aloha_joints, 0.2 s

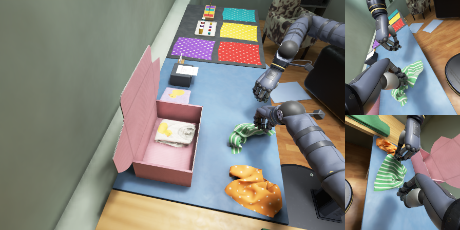R joints 77 58 -82 128 74 -56 15, 429 -115 930, 0 -1 -100, 54 84 0, 0, tips 12 47 120, 23 47 124, 3 53 127, -13 51 122, -28 53 109. L joints 85 45 -90 117 92 -52 -11, 433 50 930, -1 0 -100, -16 99 0, 0, tips 15 -39 126, 22 -53 126, 5 -51 127, -13 -47 122, -28 -49 110. Torso joints 657. Base. Camera 688 649 1588, 14 -66 -73, -98 -19 -1
[1.489, 0.782, -1.578, 2.036, 1.612, -0.905, -0.191, 0.00, 0.015, -0.039, 0.126, 0.022, -0.053, 0.126, 0.005, -0.051, 0.127, -0.013, -0.047, 0.122, -0.028, -0.049, 0.110, 1.349, 1.008, -1.429, 2.234, 1.295, -0.981, 0.253, 0.00, 0.012, 0.047, 0.120, 0.023, 0.047, 0.124, 0.003, 0.053, 0.127, -0.013, 0.051, 0.122, -0.028, 0.053, 0.109, 0.657, 0.000, 0.000, 0.000]

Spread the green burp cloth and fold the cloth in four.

[1.493, 0.778, -1.575, 2.036, 1.614, -0.909, -0.187, 0.00, 0.021, -0.085, 0.102, 0.018, -0.027, 0.114, 0.005, -0.036, 0.119, -0.013, -0.048, 0.122, -0.028, -0.050, 0.110, 1.348, 1.012, -1.429, 2.234, 1.297, -0.979, 0.249, 0.00, 0.014, 0.043, 0.121, 0.025, 0.051, 0.126, 0.003, 0.052, 0.126, -0.013, 0.052, 0.122, -0.027, 0.053, 0.109, 0.657, 0.000, 0.000, 0.000]
